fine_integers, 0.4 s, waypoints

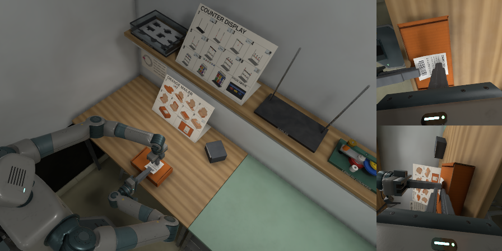R 573 -82 900, 98 1 -18, -18 0 -98, 12. L 644 -82 892, 0 0 -100, 100 1 0, 0. Base. Camera 143 -548 2308, 49 29 -82, 64 -76 11
57256,-8208,89989,-13445,13274,-11116,1215,64428,-8167,89216,-22122,-22275,-65,0,0,0,0

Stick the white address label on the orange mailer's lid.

55976,-8232,89989,-13446,13324,-11170,1215,64434,-8176,89027,-21999,-22359,24,0,0,2,6
